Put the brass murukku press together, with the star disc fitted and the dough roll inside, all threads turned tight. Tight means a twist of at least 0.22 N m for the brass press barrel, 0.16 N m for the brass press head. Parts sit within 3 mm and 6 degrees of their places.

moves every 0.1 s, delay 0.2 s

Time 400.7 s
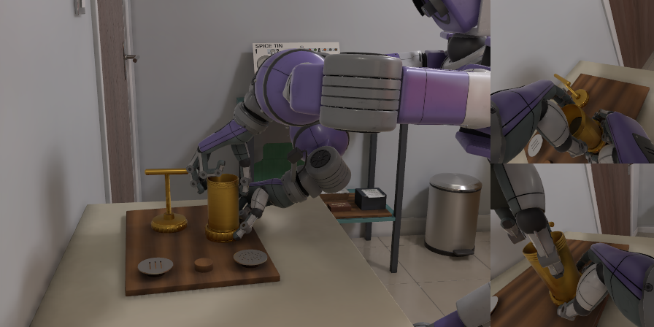C515 R490600500436563456444501583044t515506625i515586625m506545563r490543556e540537565 L489579499500600500598500479067t515494625i524412626m506412626r490460566e534523419

L499500500499443499500
L500500500499442499500e486489552
L501501500499442499500e492478553
L501500499499443499500e498470553
L501499499499444500500e502473550
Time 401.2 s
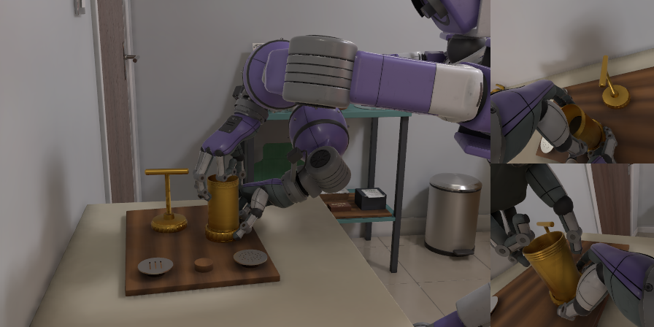C515 R490600500436563456444501583044t515506625i515586625m506545563r490543556e540537565 L488579499500600501569499572067t515494625i524412626m506412626r490460566e525520443

L500498500499454500500e502486538
L500500500500468500500e500499522
L500500500500482500500
L500500500500494500500
hold
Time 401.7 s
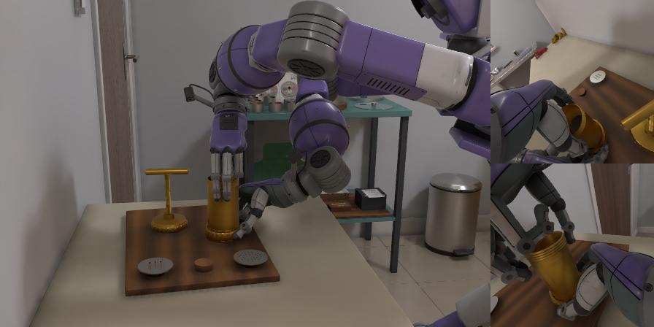C515 R490600500436563456444501583044t515506625i515586625m506545563r490543556e540538565 L489579499500600500495500600067t515494625i524412626m506412626r490460566e525510463

hold
Lt500498500i500502500m501503500
Lt500496500i500504500m501505500
Lt500496500m500505500
L500500499500502500500t500496500i500504500m500505500
L500500499500512500500t500496500i500504500m500505500
L500500500500523500500t500501500i500505500m500505500
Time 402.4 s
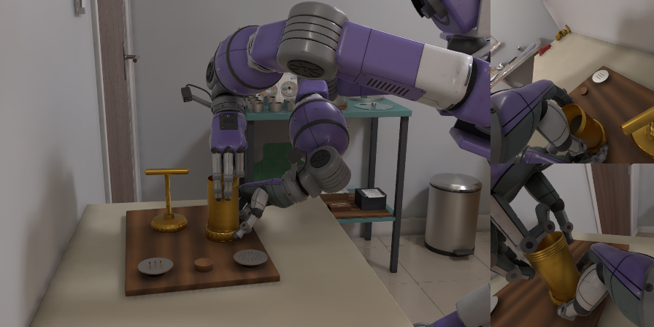C515 R490600500436563456444501583044t515506625i515586625m506545563r490543556e540538565 L489579499500600500494500600059t515491625i524416626m506417626r490460566e525511464

L499500500500538500500i500505500m500501500e505486482
L499501500500549500500t499499500i500500499
L499501500500555500500t500487499i499504499m500506498r500500499
L500501501500555500500t501475497i499509499m500511497r500500497e507499455
L500500501500556500500t502470494i499513498m500515496
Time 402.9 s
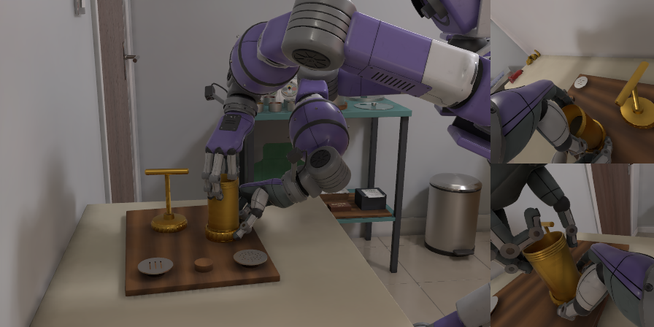C515 R490600500436563456444501583044t515507625i515586625m506545563r490543556e540538565 L488579499500600500552500585056t515491625i524420625m506420626r490460566e527505452

L500500501501555500500r500500497e511512447
L499500500501557500500t502470494i499515498m500517496r500500497
L499500500500555500500r500500497
L500500501500553500500r500500497
L500500501501552500500
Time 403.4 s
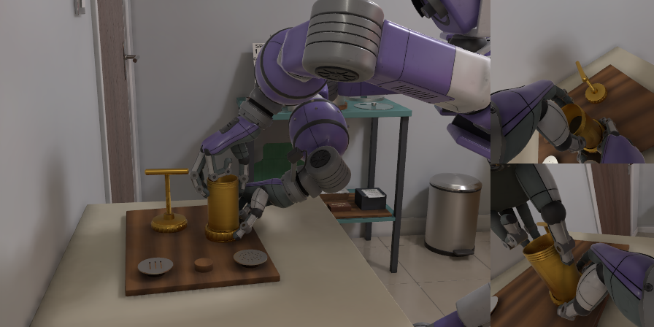C515 R490600500436563456444501583044t515507625i515586625m506545563r490543556e540537565 L488579499500600500600500501051t516488625i524421625m506421625r490460561e533511426

L500500500501548500500r500499497
L500500501501543500500e507505488
L500500501500539501500
L499499501500538501500r500499499e497523496
Re500500499 L499500501500540501500e492537500
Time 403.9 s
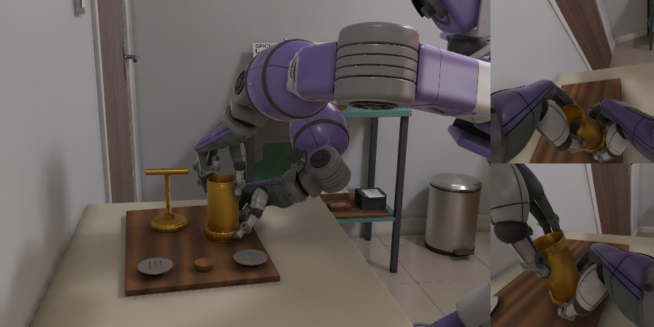C515 R490600500436563456444501583044t515507625i515586625m506545563r490543556e540538565 L489579499501600500570499429051t516488625i524422625m506421625r490459557e538515416

L500500500500543500500e488538509
L501500500500548500500
L501500500500554500500
R500501500 L501500500500557500500
L501500501500555500500e477505548
